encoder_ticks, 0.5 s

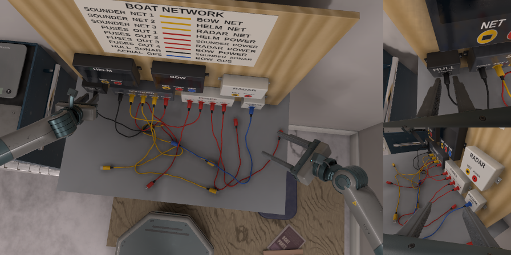R joints 84 77 -96 104 -58 40 -49, 586 -361 248, 40 64 -65, 84 -54 -1, 74. L joints 75 50 -95 100 -136 57 67, 714 304 120, 59 0 -81, 0 -100 0, 28. Torso joints 827. Base. Camera 394 -110 1271, 21 2 -98, 11 -99 0
2999,2927,959,3237,1387,2508,1492,74,2896,2612,965,3190,496,2698,2810,28,827,0,0,2048

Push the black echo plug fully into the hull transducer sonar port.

2931,2953,1033,3180,1541,2577,1284,74,2871,2584,967,3128,487,2664,2796,28,828,0,0,2048
